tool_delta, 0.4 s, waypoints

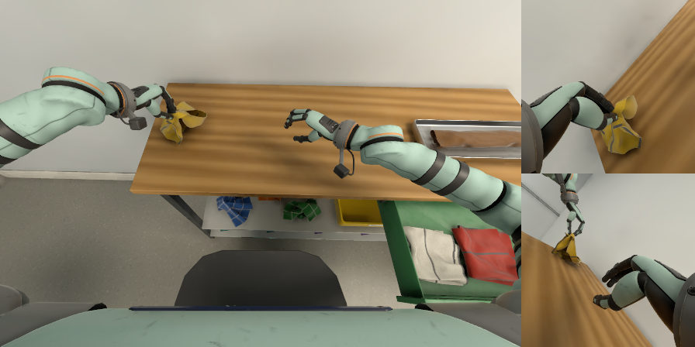R 83 407 339, -55 77 31, -55 -62 57, 26, tips 13 20 105, 18 59 105, 4 59 105. L -227 381 371, 16 98 15, -27 19 -94, 0, tips 14 -36 103, 17 -47 105, 4 -47 105. Base. Head 0 55. Camera 1354, 0 88 47, 100 0 0

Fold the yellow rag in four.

R499503499501503503499t500500500i500500500m500500500 L532474444501507501500t501485493i500513494m500507497 B500500500 E500500
